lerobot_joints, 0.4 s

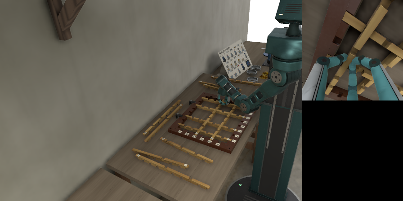R joints 120 29 80 -35 -85 -124, -222 -400 31, -3 -2 -100, 100 0 -3, 7, tips 0 -23 152, 6 3 147, -5 3 151. Torso joints 693. Base. Camera 1278 163 1072, -65 -55 -52, -58 81 -12
{"j1.pos": 119.5, "j2.pos": 29.0, "j3.pos": 80.1, "j4.pos": -35.0, "j5.pos": -85.3, "j6.pos": -123.8, "grip.pos": 5, "thumb_x.pos": 0.0, "thumb_y.pos": -23.1, "thumb_z.pos": 152.1, "index_x.pos": 5.7, "index_y.pos": 3.3, "index_z.pos": 147.3, "middle_x.pos": -5.0, "middle_y.pos": 2.9, "middle_z.pos": 151.2, "t1.pos": 693.0, "forward.pos": 0.0, "left.pos": 0.0, "turn_left.pos": 0.0}

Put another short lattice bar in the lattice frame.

{"j1.pos": 119.5, "j2.pos": 29.2, "j3.pos": 79.5, "j4.pos": -35.1, "j5.pos": -85.2, "j6.pos": -123.9, "grip.pos": 5, "thumb_x.pos": 0.0, "thumb_y.pos": -24.5, "thumb_z.pos": 152.0, "index_x.pos": 6.7, "index_y.pos": 3.8, "index_z.pos": 147.3, "middle_x.pos": -6.0, "middle_y.pos": 3.4, "middle_z.pos": 151.1, "t1.pos": 692.6, "forward.pos": -0.2, "left.pos": 0.0, "turn_left.pos": 0.0}
